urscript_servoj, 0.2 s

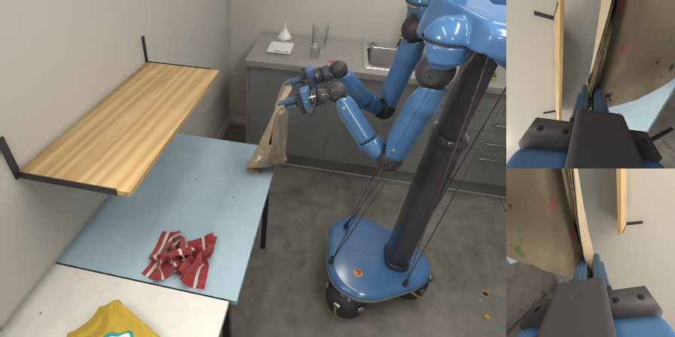R joints -19 1 134 -15 -70 -79, 561 -107 1153, 91 6 -41, 41 3 91, 13. L joints -23 2 133 -19 -71 -76, 559 81 1152, 91 -7 -41, -41 3 -91, 12. Torso joints 746. Base. Camera 413 1365 1851, 15 -77 -62, -98 -22 2
servoj([-0.3296, 0.0100, 2.3384, -0.2538, -1.2197, -1.3732]) # right
rq_move(221) # right
servoj([-0.4101, 0.0290, 2.3150, -0.3246, -1.2342, -1.3188]) # left
rq_move(221) # left
set_torso([0.746])
set_base([0.000, 0.000, 0.0000])

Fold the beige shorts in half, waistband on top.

servoj([-0.3301, 0.0097, 2.3417, -0.2546, -1.2216, -1.3736]) # right
rq_move(255) # right
servoj([-0.4113, 0.0282, 2.3180, -0.3270, -1.2349, -1.3188]) # left
rq_move(238) # left
set_base([-0.001, 0.000, 0.0000])
